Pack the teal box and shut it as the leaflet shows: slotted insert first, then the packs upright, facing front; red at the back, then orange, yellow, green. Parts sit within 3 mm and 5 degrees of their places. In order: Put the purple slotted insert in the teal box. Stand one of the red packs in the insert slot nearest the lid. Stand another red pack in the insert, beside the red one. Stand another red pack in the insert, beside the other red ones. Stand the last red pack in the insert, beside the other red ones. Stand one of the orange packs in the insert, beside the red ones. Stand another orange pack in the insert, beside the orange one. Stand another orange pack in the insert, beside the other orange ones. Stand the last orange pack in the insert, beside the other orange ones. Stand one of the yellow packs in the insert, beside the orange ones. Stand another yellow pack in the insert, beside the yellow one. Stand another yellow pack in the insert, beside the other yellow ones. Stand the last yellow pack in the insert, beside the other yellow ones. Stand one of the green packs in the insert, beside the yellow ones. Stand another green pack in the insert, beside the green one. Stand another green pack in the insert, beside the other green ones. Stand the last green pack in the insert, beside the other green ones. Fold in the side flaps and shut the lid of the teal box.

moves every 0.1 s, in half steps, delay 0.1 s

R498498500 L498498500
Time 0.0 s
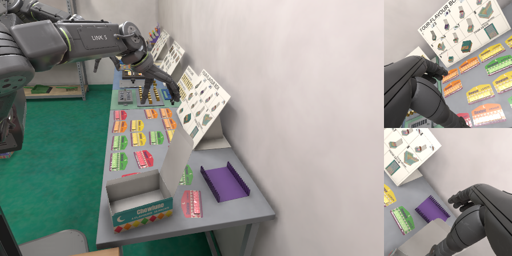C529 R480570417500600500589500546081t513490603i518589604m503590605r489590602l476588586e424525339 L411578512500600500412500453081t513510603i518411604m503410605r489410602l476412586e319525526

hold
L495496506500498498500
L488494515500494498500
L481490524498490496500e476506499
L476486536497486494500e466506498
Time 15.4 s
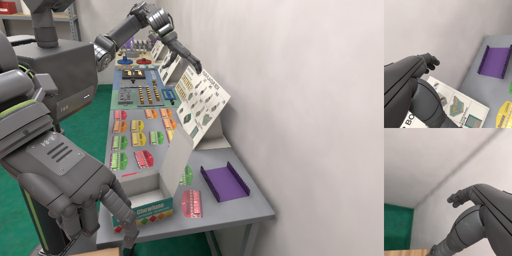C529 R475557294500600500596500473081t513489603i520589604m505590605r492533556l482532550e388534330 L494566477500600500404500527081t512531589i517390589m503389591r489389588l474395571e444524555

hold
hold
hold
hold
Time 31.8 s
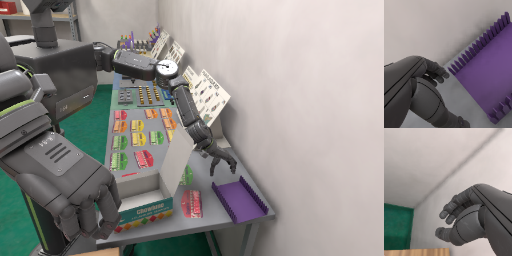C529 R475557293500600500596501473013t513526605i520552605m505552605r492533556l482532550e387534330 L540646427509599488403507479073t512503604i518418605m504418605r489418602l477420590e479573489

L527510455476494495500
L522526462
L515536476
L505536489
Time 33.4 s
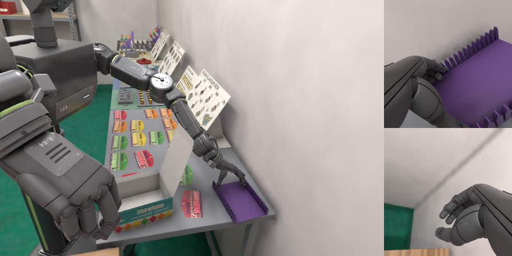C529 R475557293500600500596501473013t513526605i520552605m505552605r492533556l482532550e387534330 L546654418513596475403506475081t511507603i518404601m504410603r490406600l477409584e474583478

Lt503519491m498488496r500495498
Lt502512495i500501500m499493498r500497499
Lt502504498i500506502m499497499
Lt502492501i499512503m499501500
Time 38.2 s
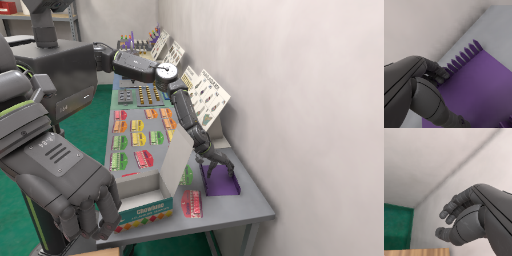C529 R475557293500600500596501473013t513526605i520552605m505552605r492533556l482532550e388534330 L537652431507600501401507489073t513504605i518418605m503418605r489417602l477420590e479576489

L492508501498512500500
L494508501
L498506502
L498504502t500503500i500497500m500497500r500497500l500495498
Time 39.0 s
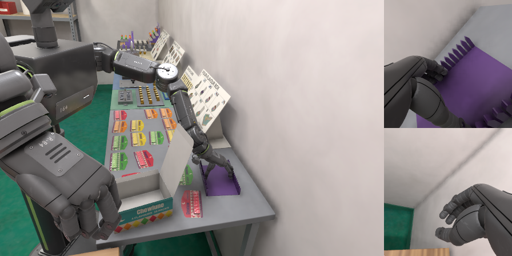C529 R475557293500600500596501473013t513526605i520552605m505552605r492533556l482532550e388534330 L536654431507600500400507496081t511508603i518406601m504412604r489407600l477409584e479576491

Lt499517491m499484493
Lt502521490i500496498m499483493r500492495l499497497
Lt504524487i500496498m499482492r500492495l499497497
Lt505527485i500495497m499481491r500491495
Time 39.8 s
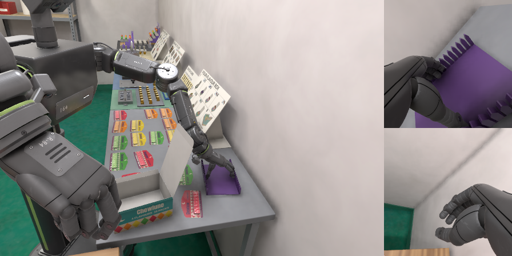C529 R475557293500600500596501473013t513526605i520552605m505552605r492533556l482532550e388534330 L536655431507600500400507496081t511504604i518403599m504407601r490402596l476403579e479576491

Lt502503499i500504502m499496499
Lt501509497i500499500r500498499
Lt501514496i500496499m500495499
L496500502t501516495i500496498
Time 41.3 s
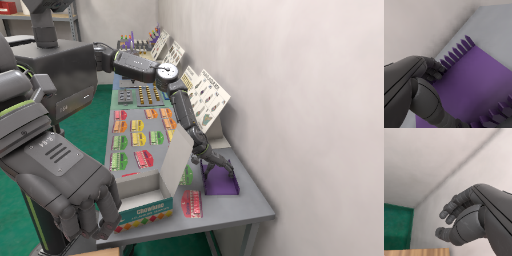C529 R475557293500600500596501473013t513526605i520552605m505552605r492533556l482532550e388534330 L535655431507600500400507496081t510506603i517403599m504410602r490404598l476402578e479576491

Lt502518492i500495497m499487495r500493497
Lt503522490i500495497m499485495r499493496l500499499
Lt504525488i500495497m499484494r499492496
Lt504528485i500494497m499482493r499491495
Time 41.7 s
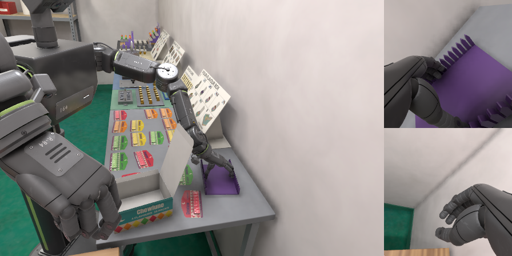C529 R475557293500600500596501473013t513526605i520552605m505552605r492533556l482532550e388534330 L535655431507600500400507496081t511505604i517402598m504408601r490402597l476401577e479576491

Lt505531482m499481491r499490495
Lt504534479i501493496m499480490r499490494
L498496502t504538475m498479489r499490494
L498490502t504539473i501493496m498478488r499489494
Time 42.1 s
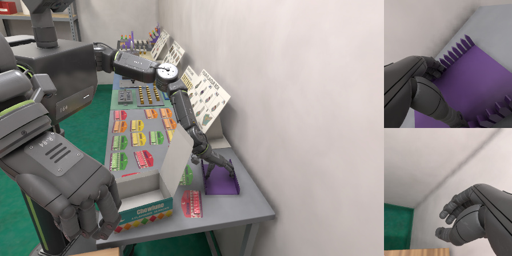C529 R475557293500600500596501473013t513526605i520552605m505552605r492533556l482532550e388534330 L535654431507600500400507496081t511506604i518402598m503402599r490401596l476401577e479576491

L496486504t504536474m499481490
L498476504t502534475i500490495m499480490r499488493
L498466502t501526484i499495497m499486494r499491495
L498462502t502506497i499506502m500498500r500495498
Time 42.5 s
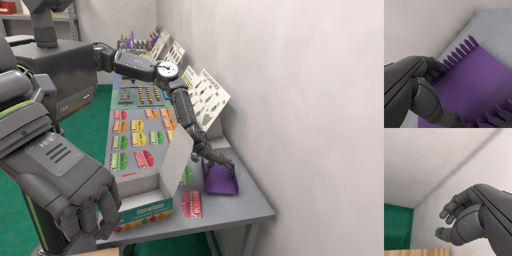C529 R475557293499600500596501473013t513526605i520552605m505552605r492533556l482532550e388534330 L535651431507600500400507496081t510507603i518402598m503402598r490401596l476401577e480574492

L498460502t504487503i499514504m500505502r500496498
L500466502t505474502i499518505m500508502
L498474504t503480501i500509503m500505502e502480500
Lt498528490i500484494m500491498
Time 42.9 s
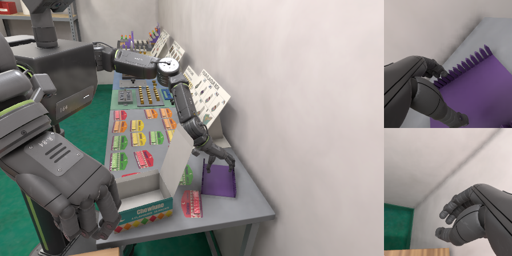C529 R475557293500600500596501473013t513526605i520552605m505552605r492533556l482532550e388534330 L535645431507600500400507496065t514490606i517417603m503408600r490397594l476401577e480571494

hold
L498498502r500500501
Lt500510495
hold
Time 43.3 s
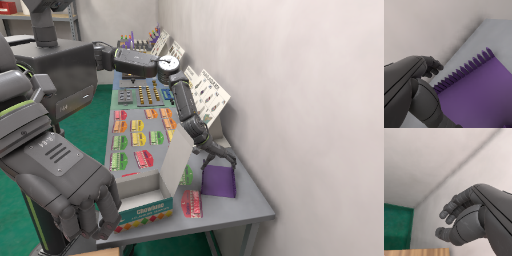C529 R475557293500600500596501473013t513526605i520552605m505552605r492533556l482532550e387534330 L535644431507600500400507496081t512522596i517399596m503398598r490397595l476401577e480569494

Lt501500500i500500501m500503502r500504502l500503502
L498500502500504500500t501494504i500506505m500509506r500509505l500508506
L500502502500508500500t500488507i500511507m500512507r500513507l500511508
L500502502500512500500t500489506i500513507m500513505r500512505l500509506
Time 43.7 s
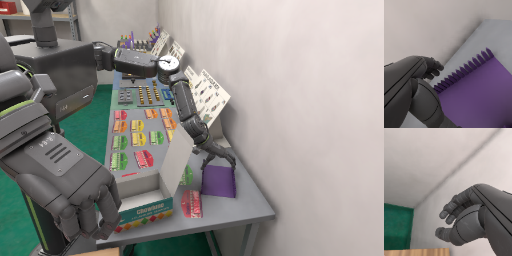C529 R475557293500600500596501473013t513526605i520552605m505552605r492533556l482532550e387534330 L535644431507600500400507497081t513520599i517402599m503403602r490403598l477409583e480569494

L500504500500514500500i500512504m500507502r500511503
L498504500500516500500t500494502i500505502m500504500r500504501l500501501
L498504500500516500500i500502501m500504500r500503500
L498504500500516500500i500502500
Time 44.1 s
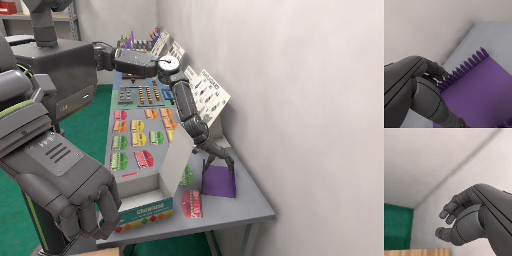C529 R475557293500600500596501473013t513526605i520552605m505552605r492533556l482532550e387534330 L535645430507600500400507506081t512509604i517414605m503413605r490414602l477416588e480570495

L498504500500514500500
L500502500500512500500t500496501i500501500
L500502502500510500500t500498500i501500500
hold
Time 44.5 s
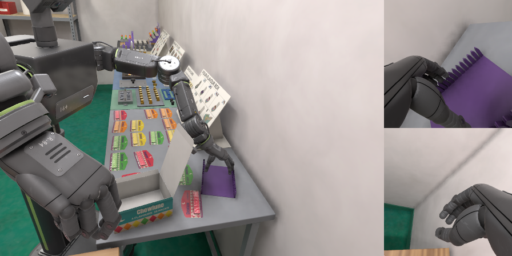C529 R475557293500600500596501473013t513526605i520552605m505552605r492533556l482532550e387534330 L535646430507600500401507515077t512505605i517416605m503416605r490416602l477416588e480570496

L498502504498504500500
L498508502
L498518502
L498526502
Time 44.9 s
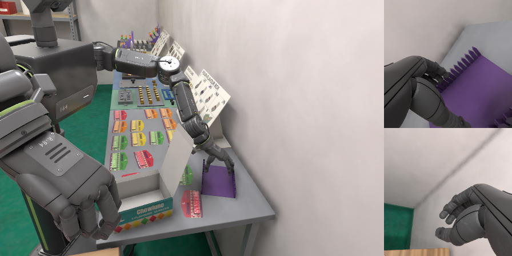C529 R475557293500600500596501473013t513526605i520552605m505552605r492533556l482532550e387534330 L535647430507600499402507517076t512505604i518417605m503416605r490416602l477416588e480570497

L498528502
L498528504
L500524502
L498518502
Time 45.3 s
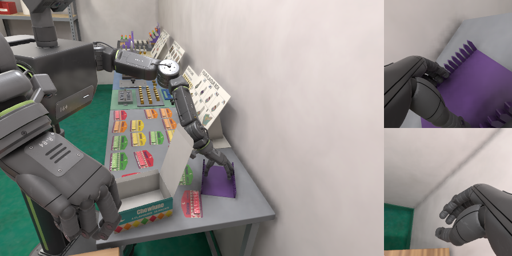C529 R475557293500600500596501473013t513526605i520552605m505552605r492533556l482532550e387534330 L535652430507600499402507517076t512505604i518417605m503416605r490416602l477416588e480574496

L498512502t500502500i500498500m500498500r500498500l500499499
Lt500507498i500493498m500492499r500492499l499495497
Lt500512495i500488495m500487496r500487496l500493495
Lt500514493i500486493m500486494r500486494l500490493
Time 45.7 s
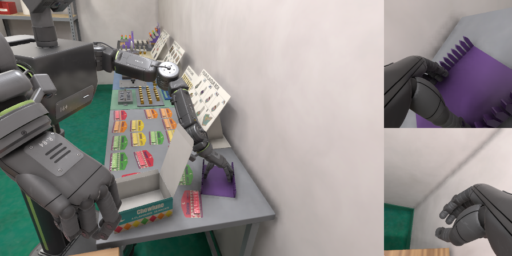C529 R475557293500600500596501473013t513526605i520552605m505552605r492533556l482532550e387534330 L535655430507600499402507517081t512508603i518410603m503412605r490408601l476412585e479576495

Lt499516492m500486493l500491493
Lt499518491m500484493
Lt503522489i499496498m499483493r499492495
Lt504526487i499496497m499482492r499492495l500499499
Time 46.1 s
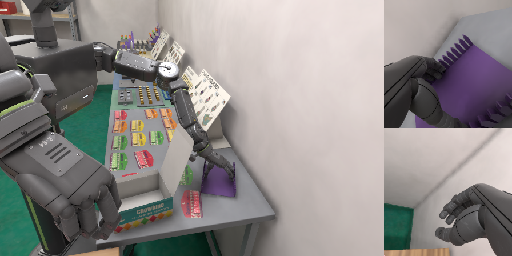C529 R475557293500600500596501473013t513526605i520552605m505552605r492533556l482532550e387534330 L535655430507600499402507517081t509506603i518403599m504409602r490404598l476403579e479576495

Lt506528485i499496497m499481491r499491495
Lt506531481i500496497m499479490r499491495
Lt506534479i500496498m499478490r499490495
Lt505536477i500496498m499477489
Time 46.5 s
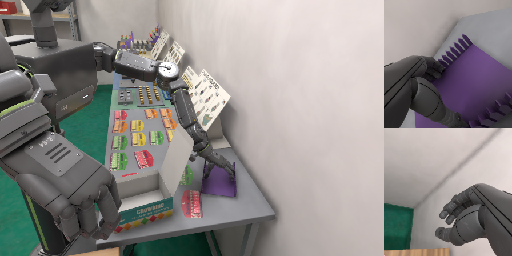C529 R475557293500600500596501473013t513526605i520552605m505552605r492533556l482532550e387534330 L535655430507600499402507517081t510504604i518401597m504407601r490403597l476403578e479576495

Lt507537476m499476488r499489495
Lt508537475i500496498m499475487r499489494
Lt506534480i500497499m499481492r499492496
Lt502523489i500499500m499490496r499496498
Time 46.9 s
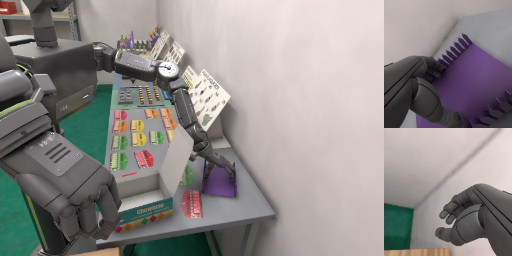C529 R475557293500600500596501473013t513526605i520552605m505552605r492533556l482532550e387534330 L535655430507600499402507517081t512504604i518400598m504406601r490402597l476402578e479576495

L496498504t501521491m499492497r499496499
Lt501519492m499492498r499497499
L494498503t501516494i500501500m499493498
L496500502502500504500t502501499i500509503m499497499
L496500502501500506500t503487502i499515505m499501500e502496486
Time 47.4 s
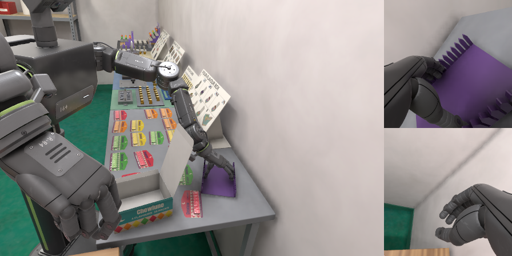C529 R475557293500600500596501473013t513526605i520552605m505552605r492533556l482532550e387534330 L534655430507600499402507517081t511505604i518401598m504408602r490403597l476402578e479576496

L498502502501500508500t502495501i500508503m500498499
L498502502501500510500t501504499i500499500m500496499
L498502502501500510500t501510497i500494498m500495498
L498502502501500508500t501514497i500493498m500495499
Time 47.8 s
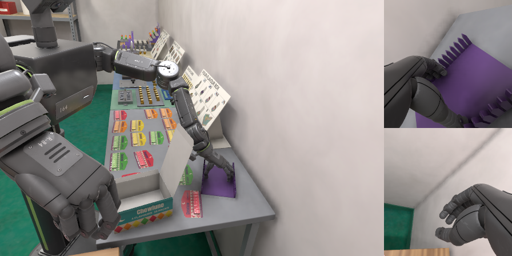C529 R475557293500600500596500473013t513526605i520552605m505552605r492533556l482532550e388534330 L534655430501600500402501517077t512498605i518410602m504407601r490401597l476402578e480575494

Lt501517496i500494498
Lt501518495m500494498
L498500504t501518495i500497499m500493498
Lt501517494i500498499
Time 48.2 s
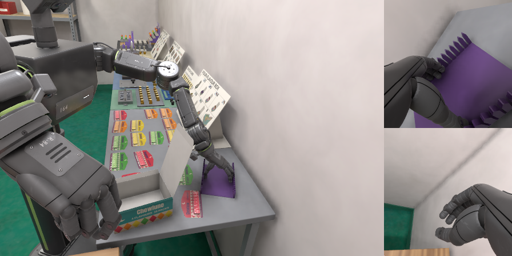C529 R475557293500600500596501473013t513526605i520552605m505552605r492533556l482532550e388534330 L534655430499600500402499517081t511501604i518403599m504409602r490403597l476402578e480575494

Lt501518494i500498499m499491497
hold
Lt502517494
L498496502
L498492502
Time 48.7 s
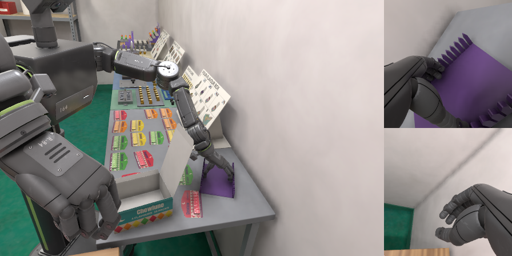C529 R475557293500600500596500473013t513526605i520552605m505552605r492533556l482532550e388534330 L534655430499600500402499517081t511504604i518402599m504409602r490403598l476402578e480575494

L500484504t502516494
L498476504
L498470504i500498499
L498464502
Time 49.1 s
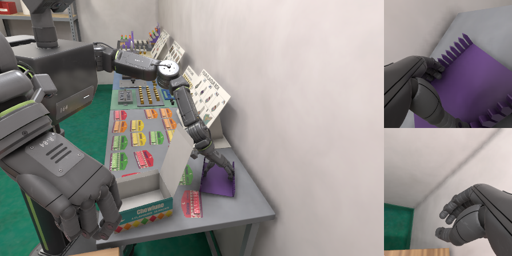C529 R475557293499600500596501473013t513526605i520552605m505552605r492533556l482532550e388534330 L534653430498600500402498517081t511505603i517402599m504410602r490403598l476402578e480574495

L500462502
L498466502
L500474502
L498484502
